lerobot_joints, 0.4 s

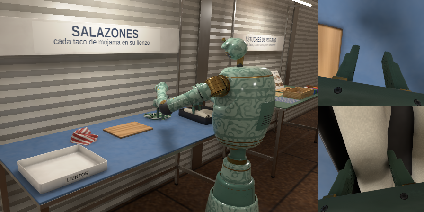R joints 47 10 -13 69 142 141 141, 557 -255 57, 0 -1 -100, -12 -99 1, 50. L joints 60 28 -50 86 107 -135 4, 519 201 114, 1 0 -100, -100 -2 -1, 38. Torso joints 403. Base. Camera -795 1474 643, 70 -67 -24, -69 -73 2
{"right_j1.pos": 47.2, "right_j2.pos": 10.0, "right_j3.pos": -13.2, "right_j4.pos": 68.8, "right_j5.pos": 141.9, "right_j6.pos": 141.3, "right_j7.pos": 140.6, "right_grip.pos": 45, "left_j1.pos": 59.6, "left_j2.pos": 28.4, "left_j3.pos": -50.3, "left_j4.pos": 86.0, "left_j5.pos": 106.9, "left_j6.pos": -134.8, "left_j7.pos": 3.5, "left_grip.pos": 34, "t1.pos": 402.9, "forward.pos": 0.0, "left.pos": 0.0, "turn_left.pos": 0.0}

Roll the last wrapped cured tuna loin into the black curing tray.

{"right_j1.pos": 45.2, "right_j2.pos": 7.8, "right_j3.pos": -7.7, "right_j4.pos": 67.3, "right_j5.pos": 139.2, "right_j6.pos": 137.0, "right_j7.pos": 139.0, "right_grip.pos": 42, "left_j1.pos": 59.6, "left_j2.pos": 28.5, "left_j3.pos": -50.4, "left_j4.pos": 86.2, "left_j5.pos": 107.1, "left_j6.pos": -134.9, "left_j7.pos": 3.7, "left_grip.pos": 34, "t1.pos": 402.5, "forward.pos": 0.0, "left.pos": 0.2, "turn_left.pos": 0.0}
